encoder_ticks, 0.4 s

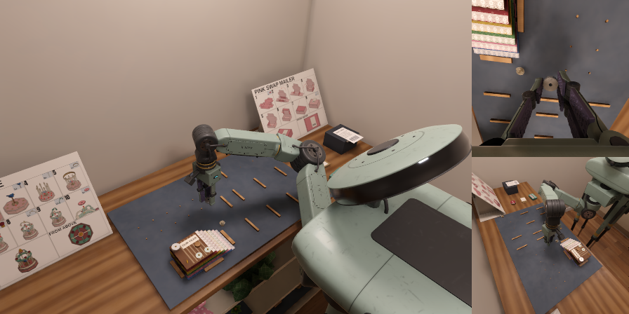R joints 46 108 -66 105 -66 107 -30, 650 80 913, 1 0 -100, 99 11 0, 24. Torso joints 498. Base. Camera -26 522 1685, 62 -51 -60, -64 -77 1
2570,3279,1292,3244,1301,3261,1709,24,498,0,0,2048

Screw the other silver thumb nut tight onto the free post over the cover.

2541,3297,1301,3264,1330,3252,1564,21,500,0,0,2048
